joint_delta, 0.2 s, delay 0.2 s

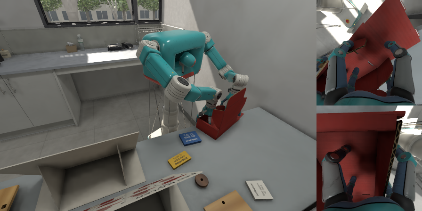R joints 70 28 -90 96 71 -70 -46, 379 -73 15, 0 1 -100, -66 76 1, 104, tips 0 -59 123, 59 0 123, 0 58 123, -59 0 124. L joints 42 19 -42 92 -134 102 143, 434 100 54, 0 -9 -100, 5 99 -9, 87, tips 0 53 126, 54 0 127, 0 -47 127, -71 0 122. Torso joints 498. Base. Camera 687 -786 630, -61 56 -57, 68 74 0

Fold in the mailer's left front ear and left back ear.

R491491498470523504468498t500503501i499500499m500501500r499500500 L501499500495500498498536t500515497i524500493m500479496r501500501 B500500500
